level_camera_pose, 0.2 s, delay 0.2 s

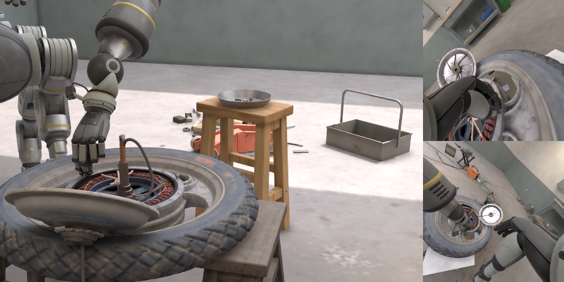R -390 67 1109, 0 100 0, 49 0 -87, 81, tips 13 -10 103, 18 89 104, 3 90 105, -11 90 102, -24 88 86. L -244 383 993, 1 100 0, 19 0 98, 0, tips 12 -33 104, 20 -47 105, 5 -44 104, -8 -34 55, -18 -33 50. Camera 713, 0 31 95, 100 0 0
R402517527500600500549500413081t500500500i500500500m500500500r500500500l500500500 L439596498501600500519500598000t500500500i500500500m500500500r500500500l500500500

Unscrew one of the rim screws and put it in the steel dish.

L438596498500600500457501590000t501495499i499504499m500501500r500500496l500500497
